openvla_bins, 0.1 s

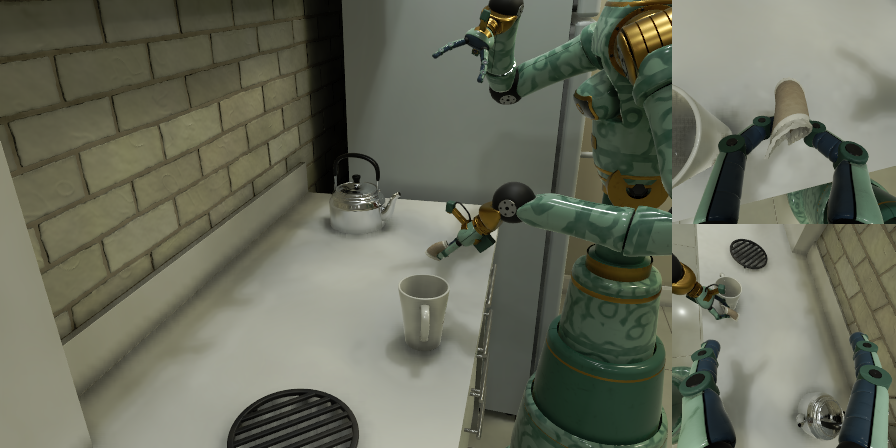R 233 -301 1018, -60 76 -24, -80 -54 27, 83, tips 0 -50 96, 0 49 97. L 191 56 972, -55 52 65, 56 -35 75, 1, tips 0 10 95, 0 -1 95. Camera 565, -5 -92 -39

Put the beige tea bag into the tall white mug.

128 128 128 128 128 128 255 128 128 128 128 128 128 123 125 117 128 129 128 0 128 128 128 128 128 128
